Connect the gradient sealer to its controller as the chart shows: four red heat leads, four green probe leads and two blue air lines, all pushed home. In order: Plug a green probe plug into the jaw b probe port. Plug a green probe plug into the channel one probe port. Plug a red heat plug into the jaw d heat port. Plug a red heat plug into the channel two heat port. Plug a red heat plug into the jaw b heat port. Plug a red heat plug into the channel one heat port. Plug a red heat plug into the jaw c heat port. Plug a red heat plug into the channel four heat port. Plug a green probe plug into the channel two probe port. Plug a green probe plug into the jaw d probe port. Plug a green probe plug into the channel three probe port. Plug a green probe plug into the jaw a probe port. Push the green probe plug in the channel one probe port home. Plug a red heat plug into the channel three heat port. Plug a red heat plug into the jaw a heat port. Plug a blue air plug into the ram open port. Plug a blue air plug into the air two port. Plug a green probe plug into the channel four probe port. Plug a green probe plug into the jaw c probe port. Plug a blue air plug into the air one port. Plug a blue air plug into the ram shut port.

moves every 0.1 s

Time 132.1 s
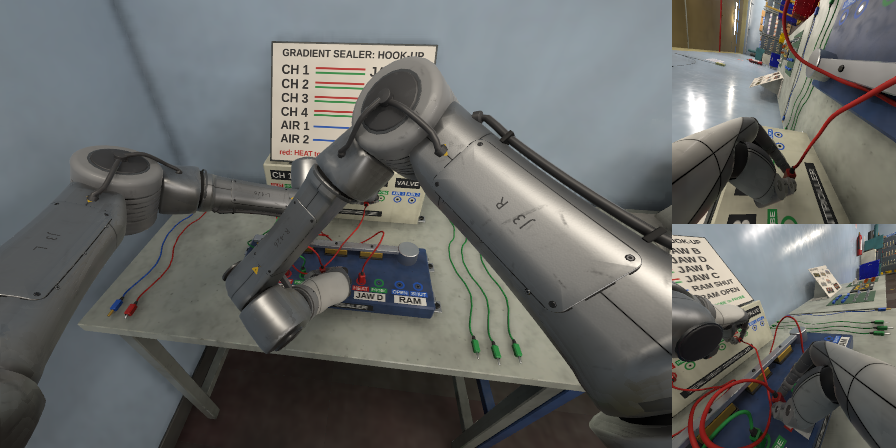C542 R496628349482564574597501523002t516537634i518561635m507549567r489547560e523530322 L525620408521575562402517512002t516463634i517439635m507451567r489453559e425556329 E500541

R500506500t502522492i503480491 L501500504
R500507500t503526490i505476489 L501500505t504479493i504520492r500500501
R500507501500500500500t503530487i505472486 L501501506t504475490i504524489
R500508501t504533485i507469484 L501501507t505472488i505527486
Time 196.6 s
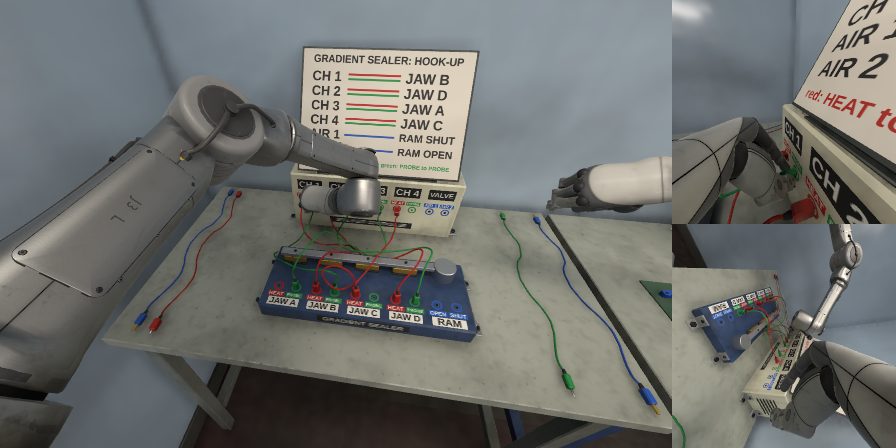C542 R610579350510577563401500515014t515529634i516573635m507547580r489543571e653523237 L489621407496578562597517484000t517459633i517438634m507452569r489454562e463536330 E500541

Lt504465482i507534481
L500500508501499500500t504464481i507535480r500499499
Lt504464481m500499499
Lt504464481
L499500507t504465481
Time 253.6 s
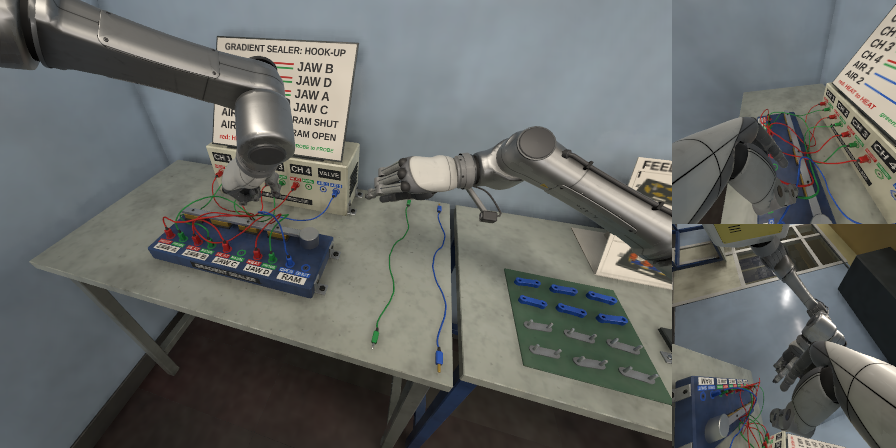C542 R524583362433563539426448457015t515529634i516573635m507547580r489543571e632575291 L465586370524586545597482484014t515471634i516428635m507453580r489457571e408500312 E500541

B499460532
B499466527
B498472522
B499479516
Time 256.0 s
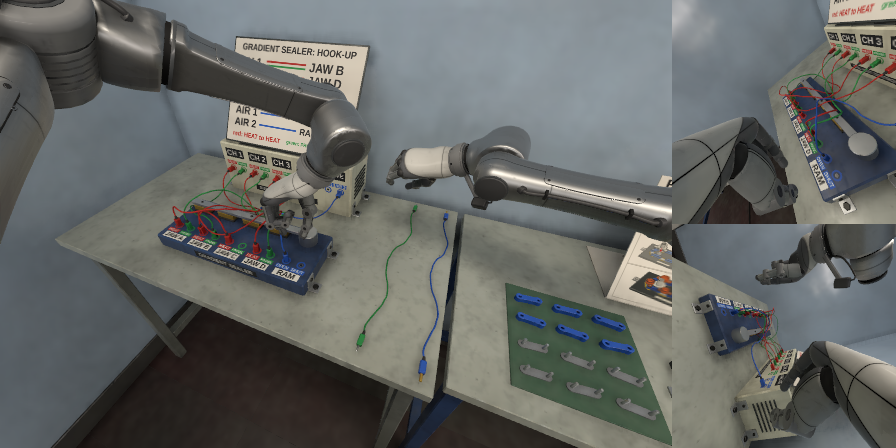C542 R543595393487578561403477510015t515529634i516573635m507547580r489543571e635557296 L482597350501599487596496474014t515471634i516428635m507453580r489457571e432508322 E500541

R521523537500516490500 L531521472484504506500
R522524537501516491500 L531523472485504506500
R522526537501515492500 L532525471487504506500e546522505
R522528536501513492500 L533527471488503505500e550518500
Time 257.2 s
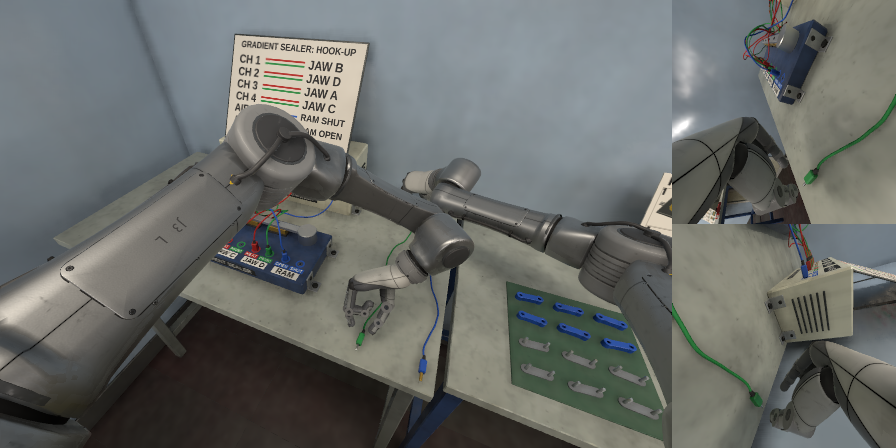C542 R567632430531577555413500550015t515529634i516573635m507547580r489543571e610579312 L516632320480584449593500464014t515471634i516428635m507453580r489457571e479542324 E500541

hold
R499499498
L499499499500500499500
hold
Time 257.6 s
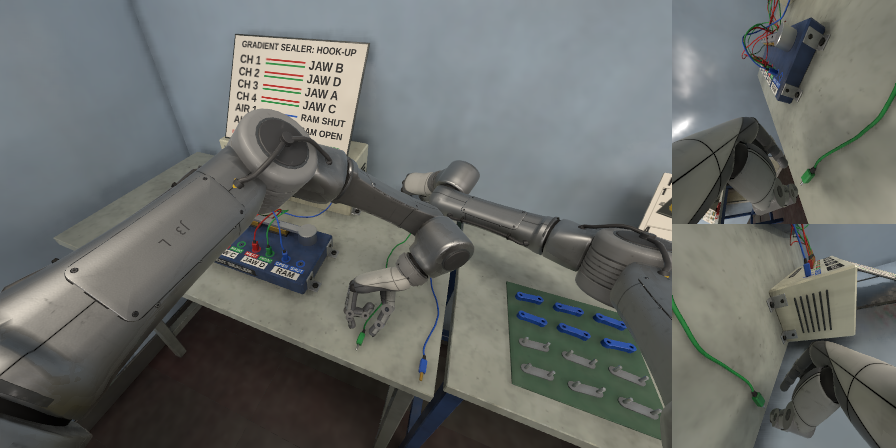C542 R568633430532577556413500550015t515529634i516573635m507547580r489543571e610580312 L516633320480584449593500464014t515471634i516428635m507453580r489457571e480543324 E500541

hold
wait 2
L498499500
hold
hold
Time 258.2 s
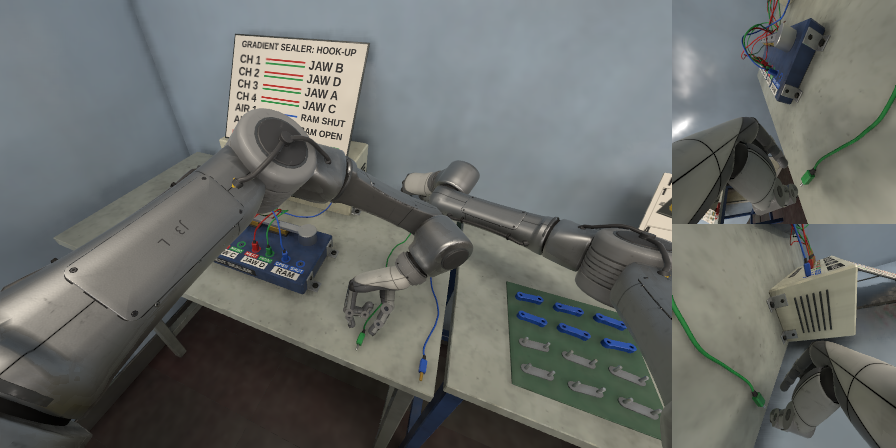C542 R568633430532577556413500550015t515529634i516573635m507547580r489543571e610580312 L516633320480584449593500464014t515471634i516428635m507453580r489457571e480543324 E500541

hold
R500507498500498500500 L500507498500502500500
R501514498500497500500 L500514498500503500500
R501516498500496499500 L500516498501504500500
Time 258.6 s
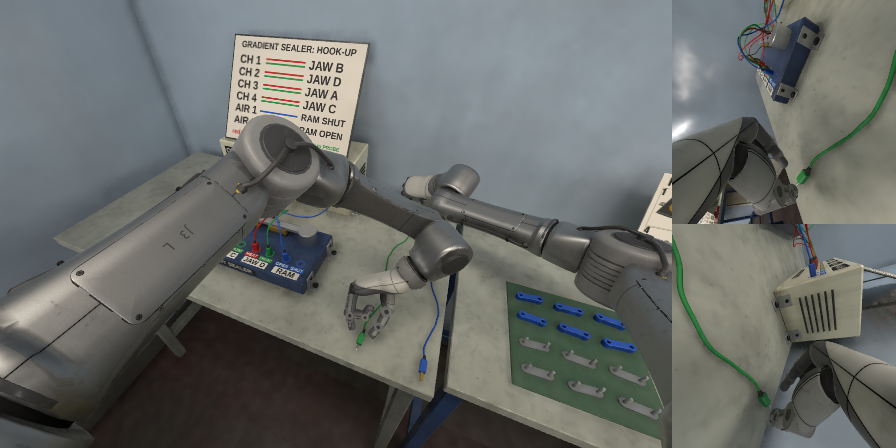C542 R568637430531577556412500548015t515529634i516573635m507547580r489543571e610581312 L516636320479583449593500462014t515471634i516428635m507453580r489457571e481546324 E500541

R500514498500496499500 L499514499501504500500
R499510498 L499511498
R499507498 L499508499
hold
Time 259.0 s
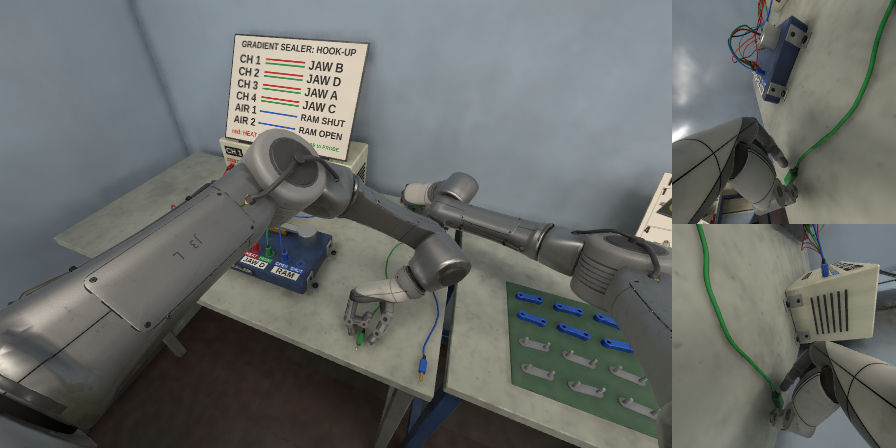C542 R568642430529577557411501545015t515529634i516573635m507547580r489543571e609582312 L516642320477584450591500459014t515471634i516428635m507453580r489457571e482549323 E500541

hold
hold
R499499496t501503500i500497500 L501499499t500498501i500503500
R499499495t501505500i500496500 L502499499t500497501i500505500
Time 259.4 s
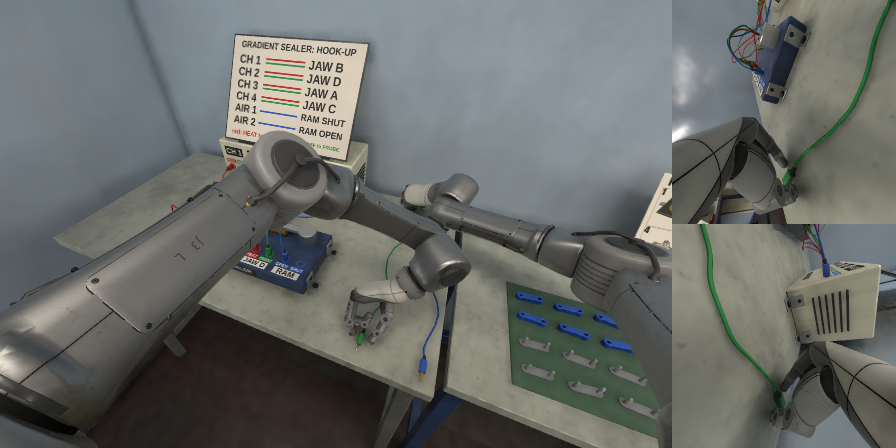C542 R568642429529576557411501545013t515530634i516572635m507547580r489543571e609583312 L517642320477584450591500459013t515470634i516429635m507453580r489457571e483549323 E500541

Ri500496500 L501499499t500496500e499507500
Rt500504500i500495500 Lt501495500i501505500e500505500
Rt500504500i500496500 Lt501495500i501505500
R499499498t501504500i501495500 Lt501496500i501505500
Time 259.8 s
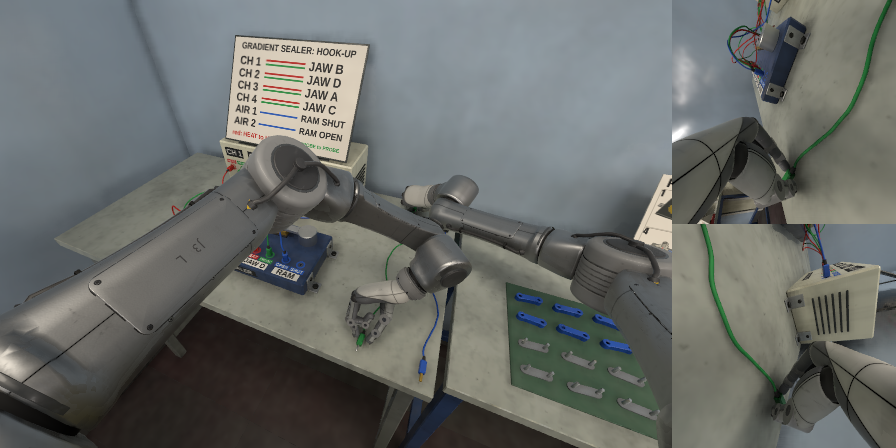C542 R568643429529576557411501545005t516536634i517567635m507547580r489543571e609583311 L517643320477584450591500459004t516465634i517435636m507453580r489457571e483551323 E500541

Rt501504500i501495500 Lt501495500i500505500
R499498498t501504500i501495500 L499498499t501495500i500505500
R498492497t500504500i500494500 L499493501t500499500i500501500
R496484496t500506498i501492497 L497486502t501485495i503516494m500500498r500500498
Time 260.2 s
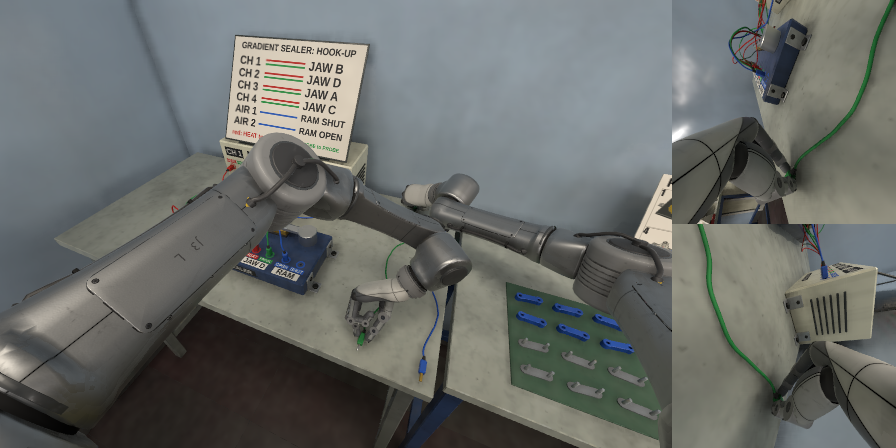C542 R568641429529576557411501545001t516538635i517563636m507547580r489543571e610583311 L517641320477584450591500459001t516463635i517437636m507453580r489457571e482550323 E500541

R493473495501500501500t502519493i503481492m500500497r500500497 L491477505501500500500t503470487i506530485m500500496r500500497
R488464495501499502500t502520492i504481491 L484471508503500500500t505460479i508538477r500500497
R484455495500499502500t502519493i503483493m500500496r500500497 L475466510504499500500t505462479m500500497r500500497
R479451495500499503500t502521492i503480492m500500497r500500497 L467464513505498500500t505461479i508539477m500500497r500500497
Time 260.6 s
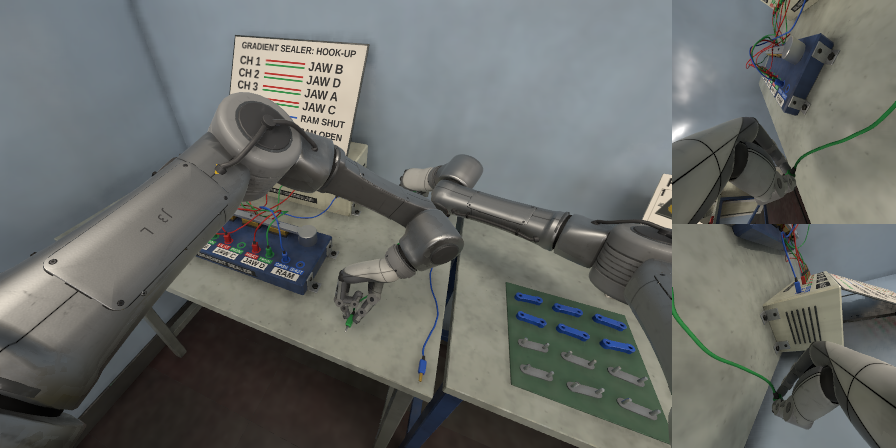C542 R563625427527577558410498544000t517540634i518562635m507547576r489543568e613577311 L509628325478586454592502460000t517460634i517439635m507453576r489457567e475539325 E500541

R477450495500500503500t502520492m500500497r500500497 L462464515506498501500t505461479m500500497r500500497
R476451495500500504500t502519493i504481493m500500497r500500497 L460466515507498501500t505462480m500500497r500500497e470462500
R476452496500499505500t501518494m500500497r500501497 L458468515508497501500t504462480m500500497r500499497e470462497
R476453496500499505500t501518494m500500497r500501497 L457469515508497502500t504462480m500500497r500499497
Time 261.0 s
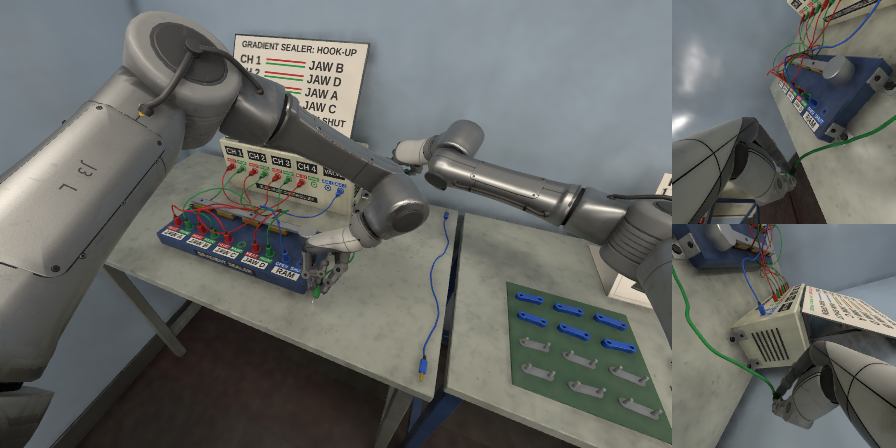C542 R553604426521578559410492544000t517540634i520562636m507547573r489544564e614567313 L492614332479591464593507464000t517460634i518439635m507452572r489456563e460521326 E500541

R475454496500499505500t502518493i501481492m500500497r500501497 L456470515509497502500t504462480m500500497r500499497
R474456496500499506500t502518493m500500497 L454472515510497501500t504462480m500500497r500499498
R474458496501499506500t502518493m500500497r500501498e492482507 L453474515511497501500t504462480m500499497
R474459496501499506500t502518493m500501498 L453475515512497502500t504462480r500498499
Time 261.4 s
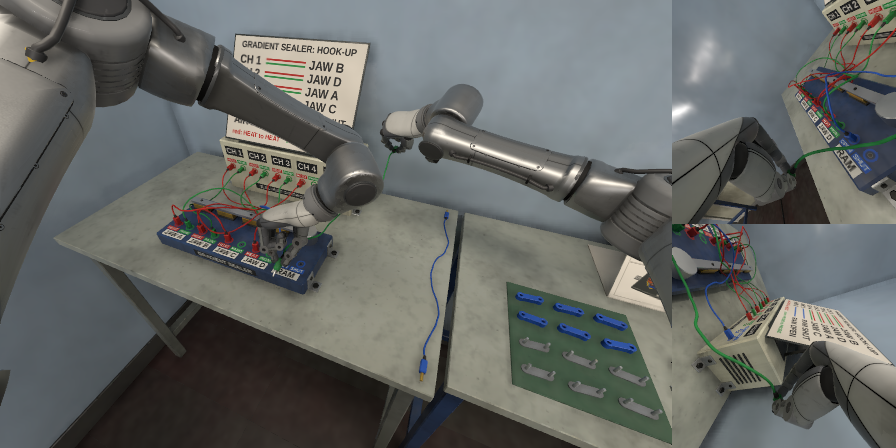C542 R542585425514579560411484542000t517540634i517562635m507547569r489545561e612559316 L472602340480595478594513470000t517460634i518439635m507452568r489455561e444508322 E500541

R474460496501498507500t502518493m500501498r500502499 L453476515513496502500t504462480
R474461496501498508500t502518493i503482493m500501499 L454477514514495502500t504462480
R474463496501498509500t502518493 L453478514516495502500t504462480e471480484
R475466496501498510500t502518493 L454481514518495502500t504462480
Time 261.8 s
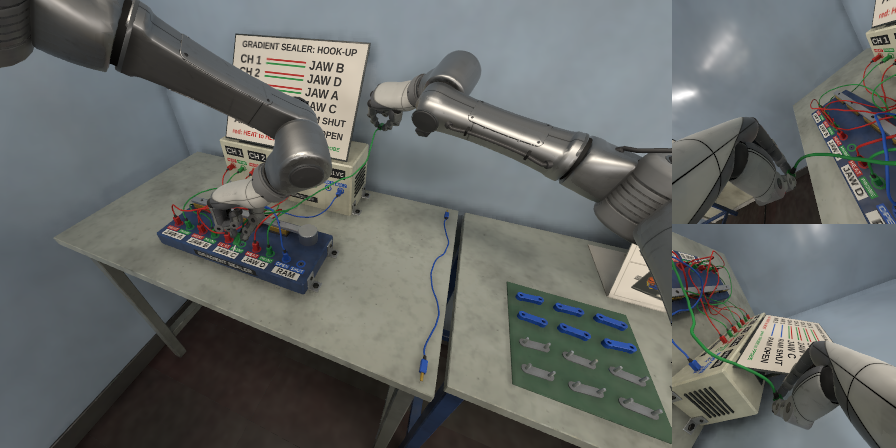C542 R530569423502579561412472539000t517540634i517562635m507548568r489547560e608554319 L452593347479598498596520480000t517460634i518439635m507451568r489453560e428498315 E500541

R476471496501498510500t502518493 L458483512518495502500t504462480
R478476497501499510500t502518494 L462486510518494502500t504462480
R482482497501499510500t502518494 L468490508518494503500t504462480
R484487496501498510500t502518493 L472493507518495503500t504462480
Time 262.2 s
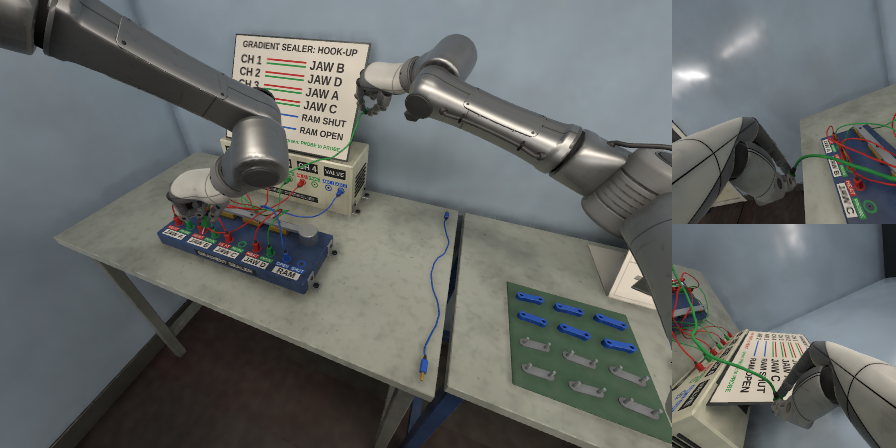C542 R521559423489578561417459537000t517540634i517562635m507548568r489547560e605553321 L437587353476594522596526494000t517460634i518439635m507451568r489453560e418493309 E500541

R485491496502498508500t502518493 L477496505518496501500t504462480
R484496496t502518493 L481499503518498499500t504462480
R479501494501500498500t502518493 L484503502516502496500t504462480
R473507492501500493500t502518493 L485507501515506493500t504462480i508539476e481501492
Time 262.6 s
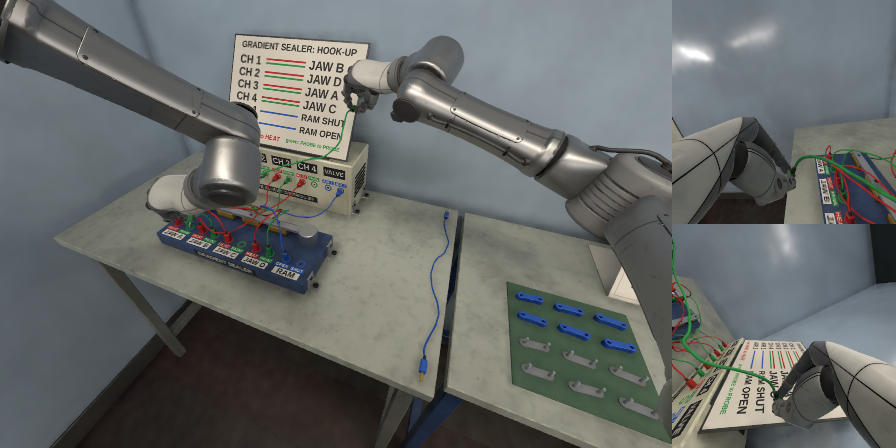C542 R512559421486577562417456536000t517540634i517562635m507548568r489547560e601556322 L429588356480587545597522500000t517460634i518439635m507451568r489453560e411492306 E500541

R470515491501501491500t502518493 L487512500515508492500t504462480e477508494
R468523491501501491500t502518494 L490516500515508492500t504462480e471521499
R468532491501501491500t502518494 L493522501515508492500t504462480e475526504
R468540491501501491500t502518493 L496526502514508492500t504462480
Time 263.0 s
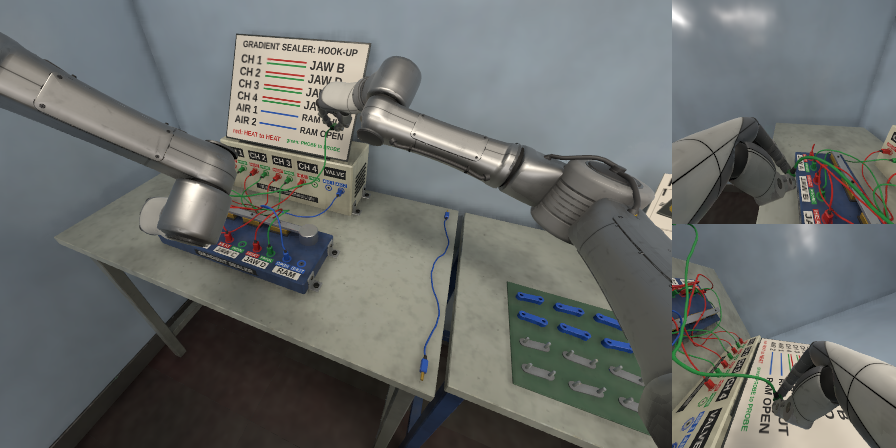C542 R501568418497577563413466536000t517539634i517562635m507548568r489547560e592559326 L426594358495577563599512493000t517460634i518439635m507451568r489453560e401498305 E500541

R470544492501500492500t502518493 L501528502512507493500t504462480
R473545493501500493500t502518493 L505529502511506494500t504462480
R476547494501501494500t502518493 L508530504510505495500t504462480
R478548495501501495500t502518493e475525500 L509530507509504496500t504462480
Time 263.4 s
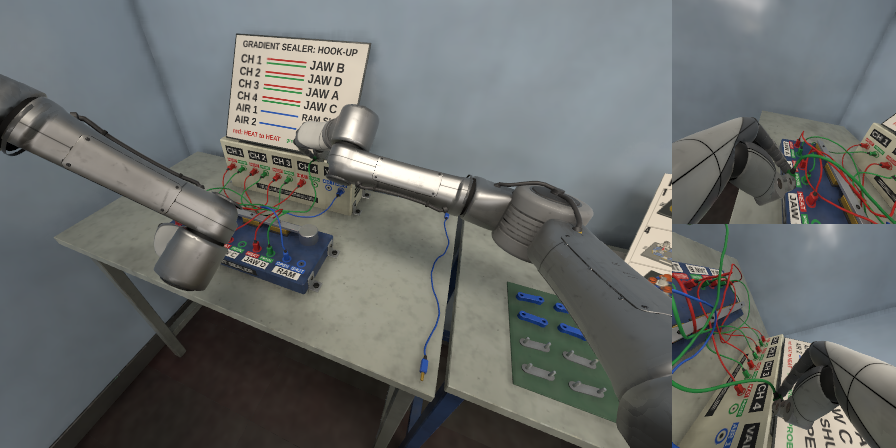C542 R488591416507576564410477537000t517540634i517562635m507548568r489547560e581570327 L428608360509564576599504485000t517460634i518439635m507451568r489453560e399510311 E500541

R481549498501500495500t502520492i504480491 L511530510508504496500t504462480
R484549501501500496500t501518494i503482493 L513529514507504496500t504462480
R488546505501500497500t502520492i504480491 L515526519505503497500t504462480
R493540508500500498500t502524490i503476489 L517522523504502498500t504462480e518524516
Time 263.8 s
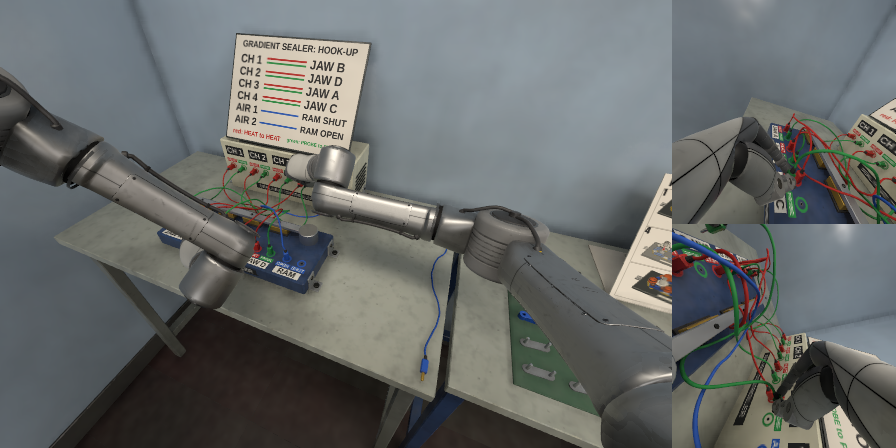C542 R481610417511575565409482537000t517540634i518562635m507548568r489547560e571581326 L433619367516557581598501480000t517460634i518439635m507451568r489453560e404524318 E500541

R499530510500500499500t503528488i504472487 L516516524503502499500t504462480
R503520511t504532485i502469484 L514510523t504462480
R503509507501500500500t505535482i504466480 L509503514t504462480
Rt504529487i504472486m500500499 Lt504462480
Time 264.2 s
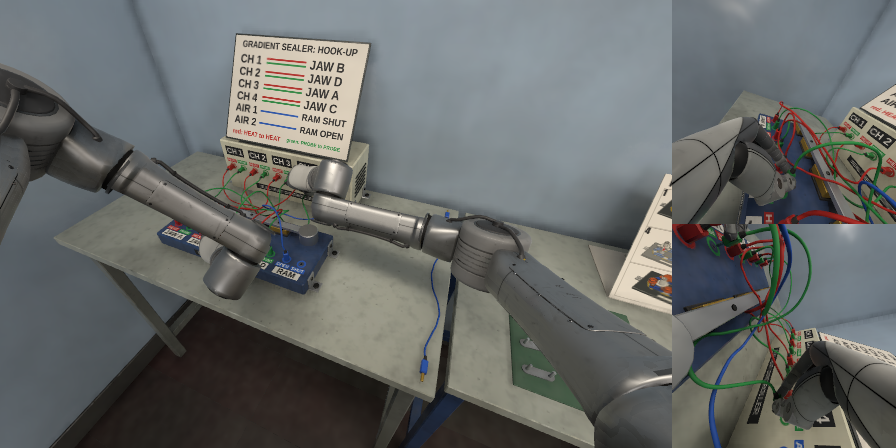C542 R481621421512575565409483537000t517540634i518561635m507548568r489547560e566585324 L438625376518555582598500479000t517460634i518439635m507451568r489453560e409530322 E500541

Rt503521492i504480491m500501498r500501499 Lt504462480
Rt502518493i503483493m500501499r500500499 Lt504462480
Rt502518494i500482493 Lt504462480
Rt503518493r500499500 Lt504462480
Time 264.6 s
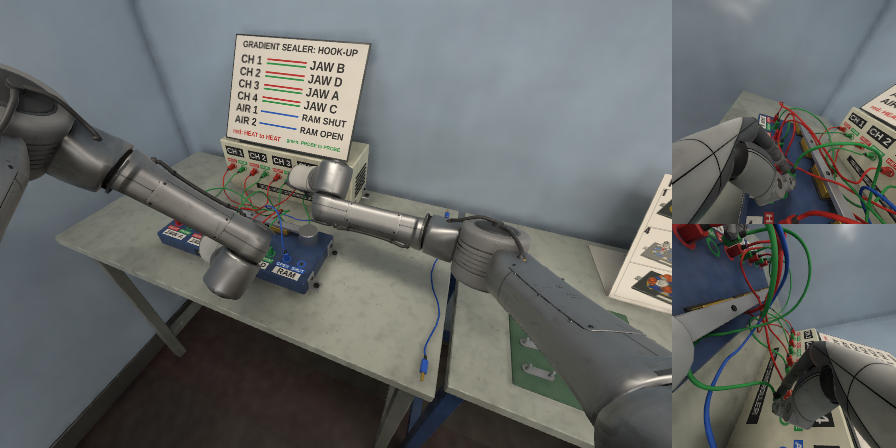C542 R481620421512575565409483537000t517540634i518562635m507549566r489547559e566585324 L438625376518555582598500479000t517460634i518439635m507451568r489453560e409530322 E500541

R502499499 Lt504462480
R503499500 L502499499t504462480
L503499499t504462480i508540476
Lt504462480
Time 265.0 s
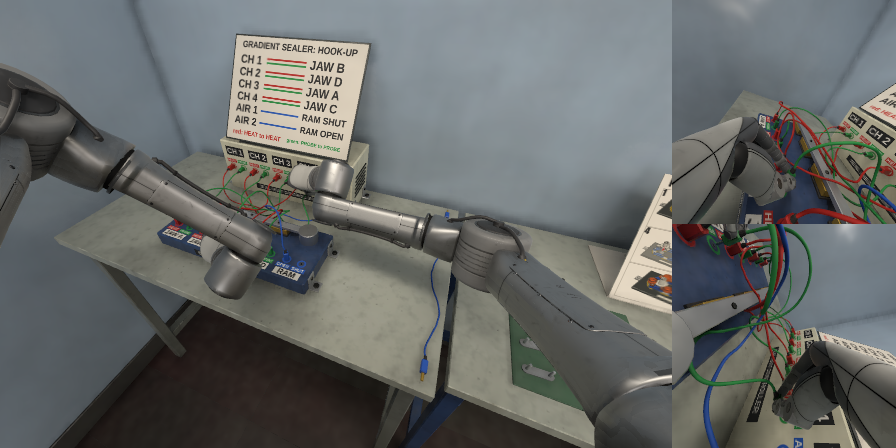C542 R482620422512575565409483537000t517540634i517562636m507549566r489547559e566585324 L439625376518555582598500479000t517460634i518439635m507451568r489453560e410530322 E500541

Lt504462480
Lt504462480
R501499499 L500499499t504462480
R503498502 L500500499t504462480
R504498504499500500500 L499501499t504462480
R504498504 L500503499t504462480
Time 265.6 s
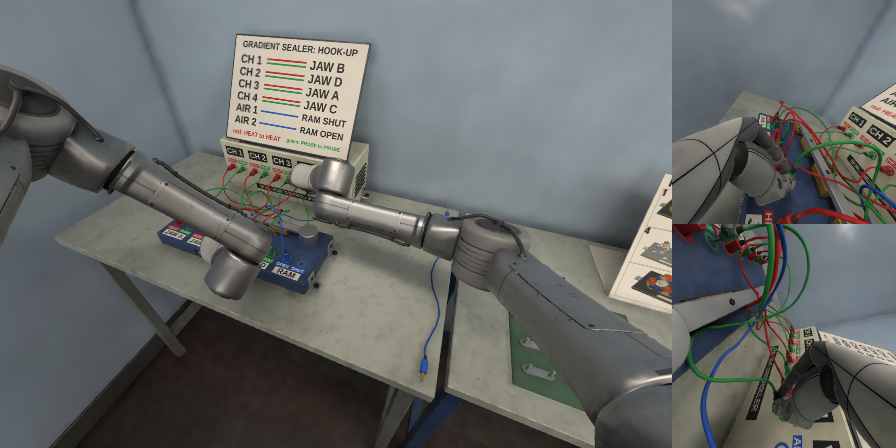C542 R482620423512576564409483537000t517540634i517562636m507549566r489547559e566584325 L439625377518555582598500479000t517460634i518439635m507451568r489453560e410530322 E500541

R503498504 L500504499t504462480
R503500504 L501504500t503462480
R503500504 L501504500t503462480
R503500504t503519493i504479491m500499501r500500501 L501505500t503462481
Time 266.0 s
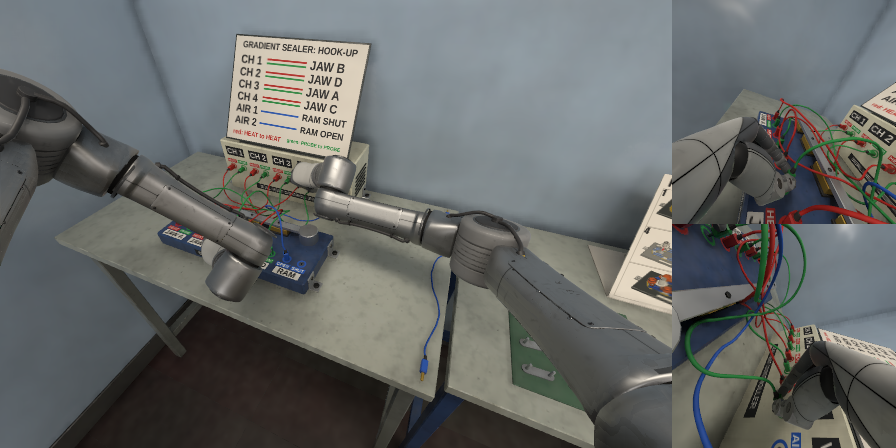C542 R483620425512576564409483537000t517540634i517562636m507549566r489547559e565583325 L439627377518555582598500478000t517460634i518439635m507451568r489453560e410532323 E500541

R504501505t503523491i505475489 L501506501t503462481
R504501505t504527488i506471486 L501506501t503462481
R505500506t504531485i506468483 L501507500t503462481
R505501507t505535483i508465481 L500508501t503462480
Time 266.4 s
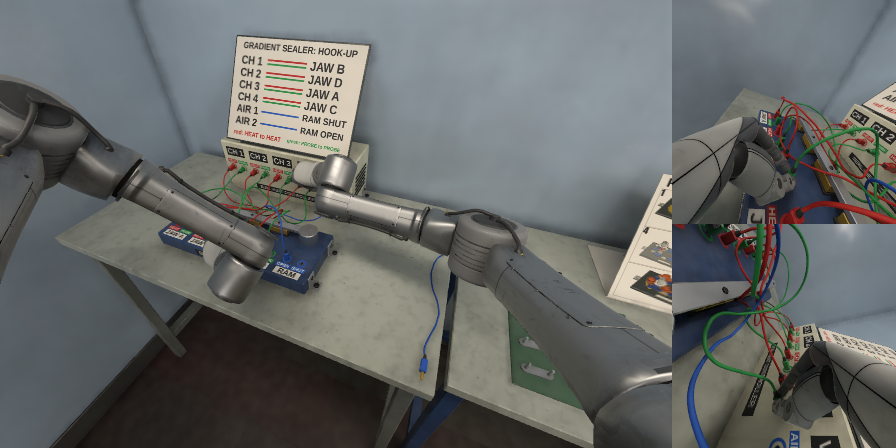C542 R484620427512576564409483537000t517540634i517562635m507548567r489547560e564583326 L439629378518554582598500479000t517460634i518439635m507451568r489453560e410534324 E500541

R506501508t505538480i508462478 L500509501499501500500t503462480
R507501509501501502500t506537480 L500509501499503500500t503462481
R506501508502500504500t505537480 L500509501499504500500t503462481
R505501508501500500500t505537480 L501509501499500500500t505462480i508539477
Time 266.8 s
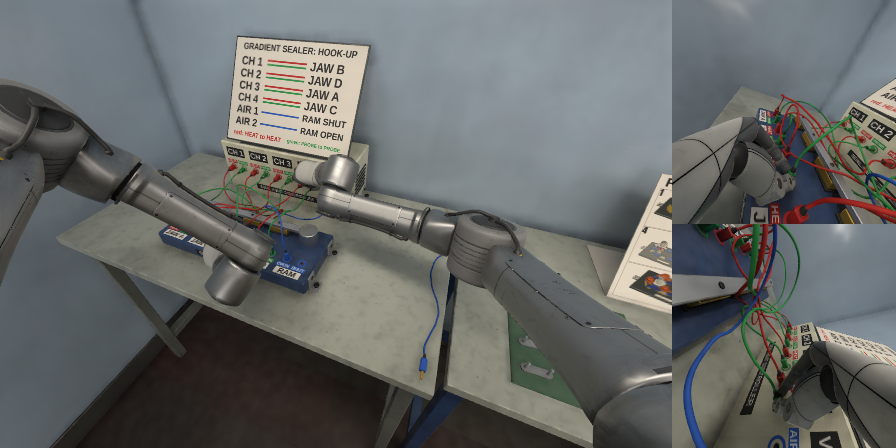C542 R484620429509575565409480536000t517541633i518562635m507548567r489547560e564584327 L439630378521554582597500475000t517460634i518439635m507451568r489453560e410535325 E500541

R505501508499501497500t505537480 L501509501499497500500t505462480
R505501508499501497500t505537480i508462477 Lt505462480
Rt505537480 L501509501498499500500t505462480
Rt505537480 Lt505462480
